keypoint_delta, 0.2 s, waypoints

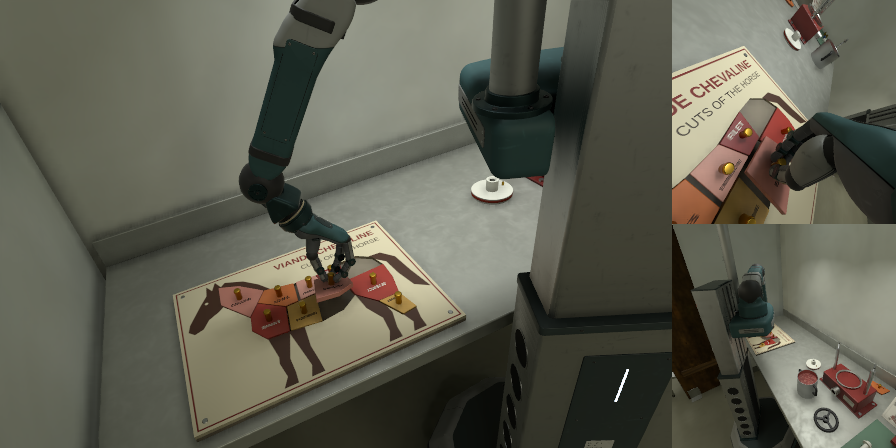R -91 565 645, -10 97 -22, 95 16 26, 5, tips 15 36 124, 24 53 125, 6 58 125. Base. Camera 637, -8 57 82, 99 14 0

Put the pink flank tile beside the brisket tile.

R497513499509499491499497491t500501500i500498499m500497499 B500500500
